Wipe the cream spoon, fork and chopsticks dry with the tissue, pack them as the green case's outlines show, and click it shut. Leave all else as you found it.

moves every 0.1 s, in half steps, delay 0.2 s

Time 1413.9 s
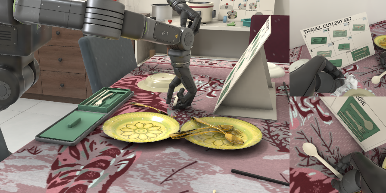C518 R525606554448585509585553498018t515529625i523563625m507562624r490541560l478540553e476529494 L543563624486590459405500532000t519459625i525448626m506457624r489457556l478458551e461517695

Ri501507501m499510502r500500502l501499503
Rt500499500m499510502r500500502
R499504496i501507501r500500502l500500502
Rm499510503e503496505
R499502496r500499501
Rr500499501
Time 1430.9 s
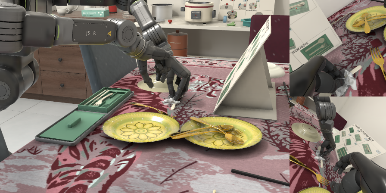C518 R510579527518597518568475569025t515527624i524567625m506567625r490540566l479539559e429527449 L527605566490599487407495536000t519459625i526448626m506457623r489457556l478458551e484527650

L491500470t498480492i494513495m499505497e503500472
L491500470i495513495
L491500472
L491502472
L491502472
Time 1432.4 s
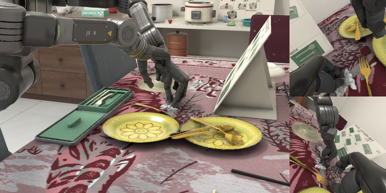C518 R510579527518597518568475569025t515527624i524567625m506567625r490540566l479539559e429527449 L525606557490599486407495536000t519459625i526448626m506457623r489457556l478458551e485528644

L507496532
L507496532
L507498532m501500500
L505498531
L504498533r500501500
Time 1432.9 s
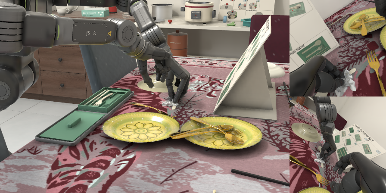C518 R510579527518597518568475569025t515527624i524567625m506567625r490540566l479539559e429527449 L527605565490599487407495536000t519459625i526448626m505457623r490456556l478458551e484527651

L505500531t497488496i496510497m500501500e496492520
L502500521
Lt497491497i497509497
L498500502t497490497r500500502l500501501
Lt497489496
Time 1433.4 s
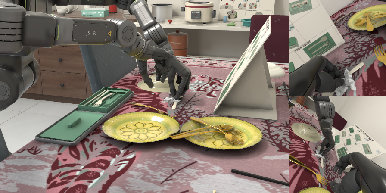C518 R510579527518597518568475569025t515527624i524567625m506567625r490540566l479539559e429527449 L529605571490599486407495536000t519459625i525447626m506457624r490457556l478458551e483526655

Lt497487495i496510496
Lt497486494m499502498l501500501
Lt497485494i495511496m499503498
L497500504t497484494i495512496
Lt498483493r500500499
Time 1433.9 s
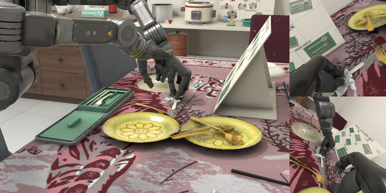C518 R510579527518597518568475569025t515527624i524567625m506567625r490540566l479539559e429527449 L529605571490599486407495536000t519459625i526447626m506457623r490457558l478459553e483526655

L497500495t498482493i496513495m500503498l500500499
L493498482t498480492m500504498r500500498
L491498472
L491500470t498482493i495511496m500503498l500499499
L493498470t497485495i495509497m500501499r500499499
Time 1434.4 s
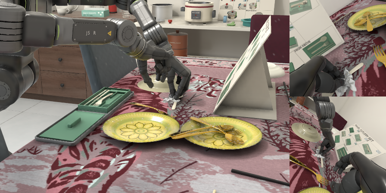C518 R510579527518597518568475569025t515527624i524567625m506567625r490540566l479539559e429527449 L528605569490599487407495536000t519459625i527449626m506458623r490457557l478459552e484527653

L493498470t497484494i495510496m499502499
L491500470t497483494
L491500472m499503498
L493500472i495511496e503500472
L493498472t498484494i496510496
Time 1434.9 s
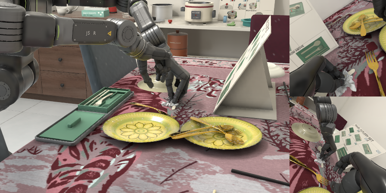C518 R510579527518597518568475569025t515527624i524567625m506567625r490540566l479539559e429527449 L526606561489599487407495537000t519459625i526449626m505458623r490457556l478458551e485528646

L491498472t498488496i496509497m501500500
L491500472t498489496i497509497
L491502472t497490496i497508497
L492502476
L495498493
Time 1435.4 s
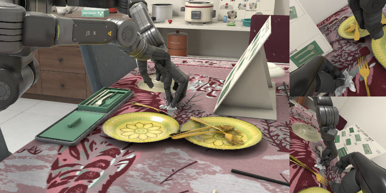C518 R510579527518597518568475569025t515527624i524567625m506567625r490540566l479539559e429527449 L524606553490599487407495536000t519459625i526448626m506457623r490457556l478458551e485529639

L502496513
L505494527m500499500r500501500
L505494531
L505494531e500490522
L505496529e501490518
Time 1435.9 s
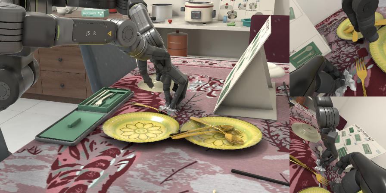C518 R510579527518597518568475569025t515527624i524567625m506567625r490540566l479539559e429527449 L525606554490599487407495536000t519460625i526449626m506458623r490457556l478458551e485529642

L507496532
L505496531
L507496532
L507496532
L505496531
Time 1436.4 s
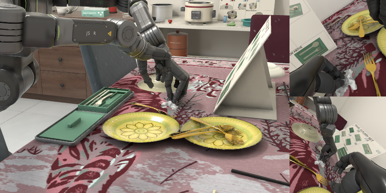C518 R510579527518597518568475569025t515527624i524567625m506567625r490540566l479539559e429527449 L526606562490599486407495536000t519460625i526449626m506458623r490458556l478458551e485528648

L505498531
L505498531
L505498531
L502498521
hold
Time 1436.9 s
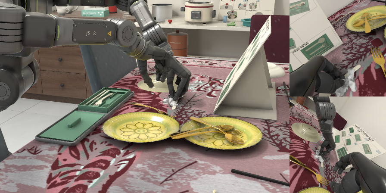C518 R510579527518597518568475569025t515527624i524567625m506567625r490540566l479539559e429527449 L528605569490599487407495536000t519460625i526449626m506458623r490458556l478458551e484527655

L497496495e502492490
L494490487
L494478487
L497468495
L500458500
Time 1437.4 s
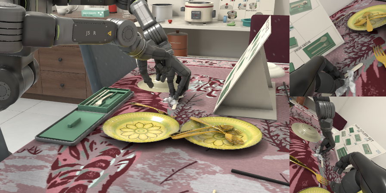C518 R510579527518597518568475569025t515527624i524567625m506567625r490540566l479539559e429527449 L528604569490599487407495536000t519460625i526449626m506458623r490458556l478458551e484525654

L500454502
L500450512
L502448525498500502500e493466525
L506448546492496501500
L511448565486494500500
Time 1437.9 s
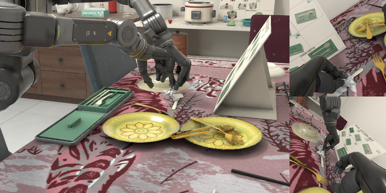C518 R510579527518597518568475569025t515527624i524567625m506567625r490540566l479539559e429527449 L528593570490599486407495536000t519460625i526449626m506458623r490458556l478458551e483518657

L513446584484492501500
L516446592482492501500e461484584
L516444592484494501500
L516442590485496503500
L517438586485500503500
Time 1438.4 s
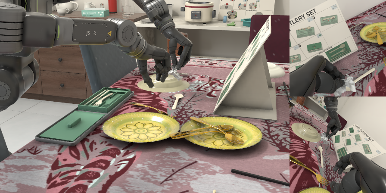C518 R510579527518597518568475569025t515527624i524567625m506567625r490540566l479539559e429527449 L532580589491596473405499531000t519460625i526449626m506458623r490458556l478458551e474514679

L519436587487502504500
L517434586487504504500
L517436584487504504500
L510456557491504503500
L504480523
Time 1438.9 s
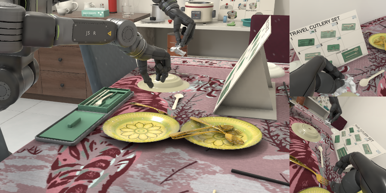C518 R510579527518597518568475569025t515527624i524567625m506567625r490540566l479539559e429527449 L537564611488591462405500532000t519460625i526449626m506458623r490458556l478458551e462514693

L500496502500500502500e500492498
hold
hold
hold
hold
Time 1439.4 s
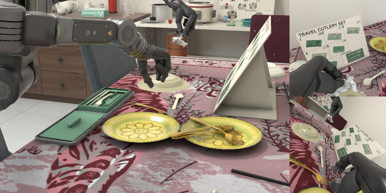C518 R510579527518597518568475569025t515527624i524567625m506567625r490540566l479539559e429527449 L538560616486590459405500532000t519460625i526449626m506458623r490458556l478458551e461513694

hold
hold
hold
hold
hold
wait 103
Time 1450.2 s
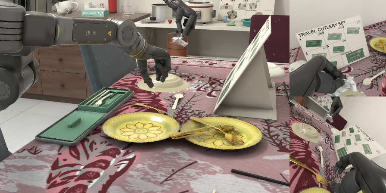C518 R510579527518597518568475569025t515527624i524567625m506567625r490540566l479539559e429527449 L538560616486590459405500532000t519460625i526449626m506458623r490458556l478458551e461513694

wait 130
L492522466506500499500
L486546432513500496500
L481560411517500497500t497488496
L483560414517498497500t497489497
L483560416517498497500e547490431
L480558417517498497500e546496425
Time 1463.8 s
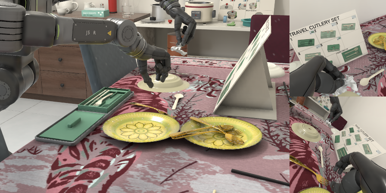C518 R510579527518597518568475569025t515527624i524567625m506567625r490540566l479539559e429527449 L536570602487594468405498532000t519460625i526449626m506458623r490458556l478458551e470512684

L481556415517500497500t497488496e545504419
L482558420517500497500t497489496
L485560426517498497500
L487562439515498497500
L491560462
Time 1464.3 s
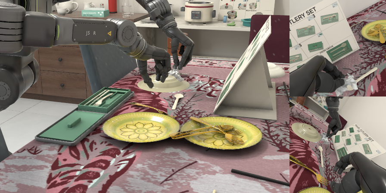C518 R510579527518597518568475569025t515527624i524567625m506567625r490540566l479539559e429527449 L531586581489598482405495531000t519459625i526449626m506457623r490458556l478458551e481514663

L495558483
L496550497e505528483
L498538502
L498528500
L498522500
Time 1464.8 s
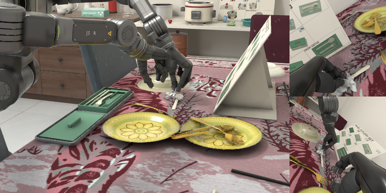C518 R510579527518597518568475569025t515527624i524567625m506567625r490540566l479539559e429526449 L530601574491599487405495530000t519460625i526449626m506457623r490458556l478458551e483522656

L499514496
L496510489
L494504479
L491502472t497487496i496509497m500501500
L491504468t497486495r500499500
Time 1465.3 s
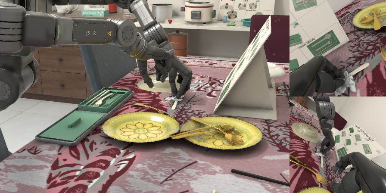C518 R510579527518597518568475569025t515527624i524567625m506567625r490540566l479539559e429526449 L530605572491599487405495530000t519460625i526449626m506457623r490458556l478458551e484525653

L491504468t498484494i496510496m499502499
L489504470t498482493i496511496m499503499
L491504470t498480492i496512495m499504498e506502467
L491504470i495513495
L491504470
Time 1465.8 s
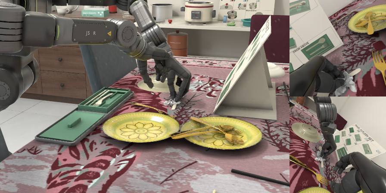C518 R510579527518597518568475569025t515527624i524567625m506567625r490540566l479539559e429527449 L528606564491599487405495530000t519459625i525448626m505458623r490457556l478458551e485526646

L491504470
L489506470
L491506472
L491506472
L493504482
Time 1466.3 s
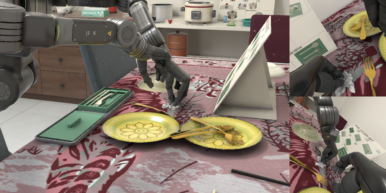C518 R510579527518597518568475569025t515527624i524567625m506567625r490540566l479539559e429527449 L526606555491599487405495530000t518459625i525448626m504460622r490457556l478458551e485528639

L496502497
L501502516
L505500529
L505498538e500490522
L505498538
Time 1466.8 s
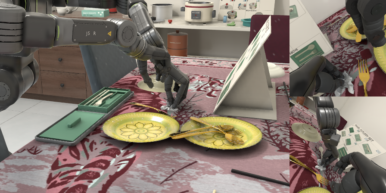C518 R510579527518597518568475569025t515527624i524567625m506567625r490540566l479539559e429527449 L526606553491599487405495530000t518459625i525448626m504460622r490457556l478458551e485528639

L505500538
L506500536
L506500536
L506500536
L505500538
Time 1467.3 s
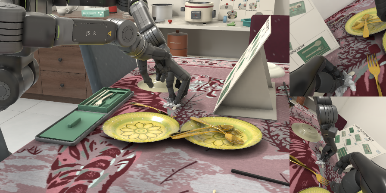C518 R510579527518597518568475569025t515527624i524567625m506567625r490540566l479539559e429527449 L528606562491599487405495530000t518459625i525448626m504460622r490457556l478458551e485527646

L504500535
L502502525
hold
hold
hold
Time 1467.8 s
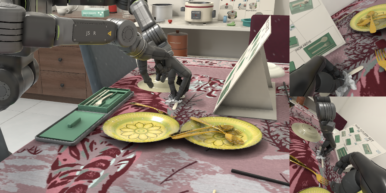C518 R510579527518597518568475569025t515527624i524567625m506567625r490540566l479539559e429527449 L529605569491599487405496530000t518459625i525448626m504460622r490457556l478458551e484526651

hold
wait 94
L497492504
L497484504502502500500
L501480504504510499500t499483494i497512496m501501500e501476496
L503482507509520497500t498488496i498509497m502499501r500500499
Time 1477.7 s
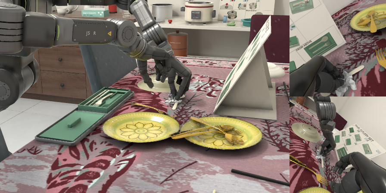C518 R510579527518597518568475569025t515527624i524567625m506567625r490540566l479539559e429527449 L529604569491599487405495531000t518459625i525448626m504459622r490457556l478458551e484525652

L504486509511528498500t498490497m502498501
L504492511513534498500i496508497m501499500
L504494513513536498500i496508497r500500501
L506494513513536498500
L506496513513536498500
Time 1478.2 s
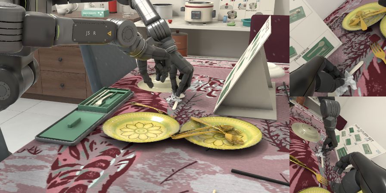C518 R510579527518597518568475569025t515527624i524567625m506567625r490540566l479539559e429527449 L530602571491600499416492553000t519459625i525448626m506457624r490457556l478458551e484520651

L504498513513536498500
L502502511513532498500
L501506508509526497500
L499510504504514499500
L500512502
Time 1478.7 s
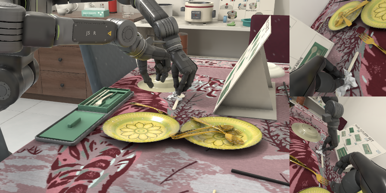C518 R510579527518597518568475569025t515527624i524567625m506567625r490540566l479539559e429527449 L532602574494599512434487574000t519459625i525448626m506457623r490457557l478458551e484521651

L497512495
L494508487e504500480
L492502476
L490502468t497487496i497509497m500501500
L488502465t498486495i497510497m500502499r500500499
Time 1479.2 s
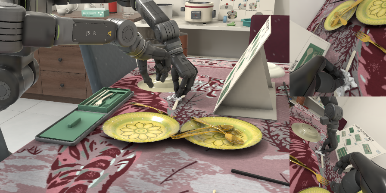C518 R510579527518597518568475569025t515527624i524567625m506567625r490540566l479539559e429527449 L532605572494599513436487575000t519460625i525449626m506457623r490457557l478458551e485522647

L488502467t498484494i496510496m499503498
L488504467t498482493i496511496
L488504467t498481492i495512495m499504497
L488504467t498480492i495513495m500504498
L488504467m500504498
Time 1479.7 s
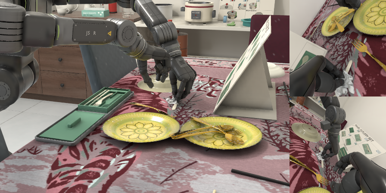C518 R510579527518597518568475569025t515527624i524567625m506567625r490540566l479539559e429527449 L529605563494599513436487575000t519459625i526448626m505457623r490457556l478458551e485523640

L488504467t499480492
L488504465e500502464
L488504465
L491504472
L495502493
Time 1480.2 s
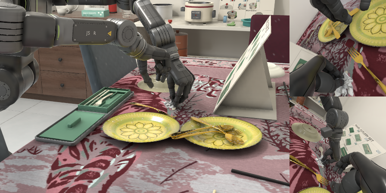C518 R510579527518597518568475569025t515527624i524567625m506567625r490540566l479539559e429527449 L527606553494599513436486575000t518459625i524448626m505457623r490457556l478458551e485524632

L501500516
L507498532
L507498538
L507496540
L507496538
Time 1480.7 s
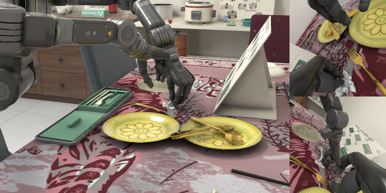C518 R510579527518597518568475569025t515527624i524567625m506567625r490540566l479539559e429527449 L527606556494599513436487575000t518459625i524448626m505457623r490457556l478458551e486524635

L507496538
L507496538e497490526
L507496538
L507498538
L507500538t498485494i498511496m500502499
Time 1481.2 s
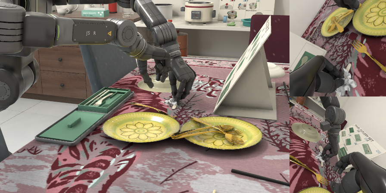C518 R510579527518597518568475569025t515527624i524567625m506567625r490540566l479539559e429526449 L530605565495599513436487575000t518459625i524448626m505457623r490457556l478458551e485522643

L506500534t498487495i498510496m500501499
L502500523t498485494i497511496m500502499
Lt498483494
Lt498481493i496511496m500503499
Lt498479492i495512495m500504498
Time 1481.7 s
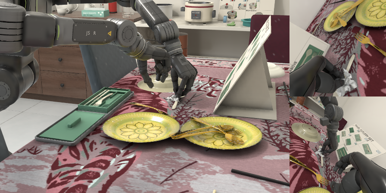C518 R510579527518597518568475569025t515527624i524567625m506567625r490540566l479539559e429527449 L531605572494599513436487575000t519460625i525449626m505458623r490457556l478458551e485522648

hold
hold
hold
L502502513
L501502516
